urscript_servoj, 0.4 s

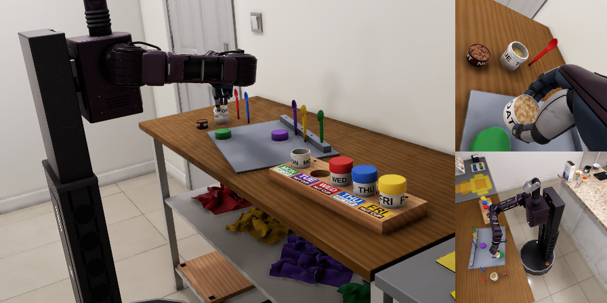R joints 80 9 -91 98 -129 63 -128, 469 156 113, 0 1 -100, 71 70 1, 38, tips 12 14 104, 20 64 105, 5 65 105, -9 34 48, -18 34 44. Torso joints 699. Base. Camera -275 -1372 549, 42 84 -34, 88 -47 -9
servoj([1.3883, 0.1581, -1.5942, 1.7076, -2.2530, 1.0982, -2.2374])
rq_move(134)
set_thumb([0.012, 0.014, 0.104])
set_index([0.020, 0.064, 0.105])
set_middle([0.005, 0.065, 0.105])
set_ring([-0.009, 0.034, 0.048])
set_little([-0.018, 0.034, 0.044])
set_torso([0.699])
set_base([0.000, 0.000, 0.0000])

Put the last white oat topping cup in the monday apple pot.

servoj([1.4066, 0.4698, -1.5570, 2.0039, -2.2750, 1.2123, -2.1078])
rq_move(181)
set_thumb([0.013, 0.025, 0.103])
set_index([0.020, 0.059, 0.105])
set_middle([0.005, 0.059, 0.104])
set_ring([-0.009, 0.036, 0.047])
set_little([-0.018, 0.034, 0.043])
set_base([0.000, 0.000, 0.0001])
